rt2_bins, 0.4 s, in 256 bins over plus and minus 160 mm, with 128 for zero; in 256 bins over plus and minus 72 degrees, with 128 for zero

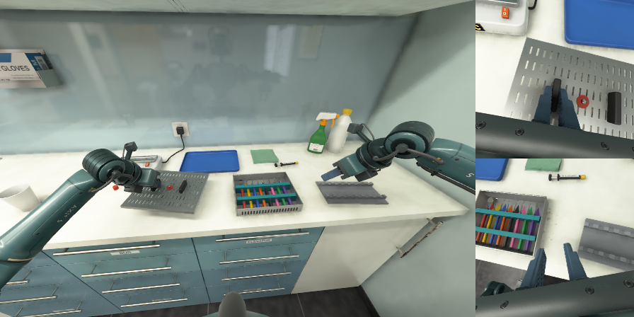R 497 -303 148, 49 23 -84, 43 -90 1, 30. L 541 279 84, 58 -7 -81, -12 -99 1, 11. Base. Head -1 34. Camera 118 -2 468, 83 -2 -55, -3 -100 0

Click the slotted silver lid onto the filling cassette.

0 128 128 128 128 128 128 186 130 67 139 129 127 132 255 128 128 128 128 128
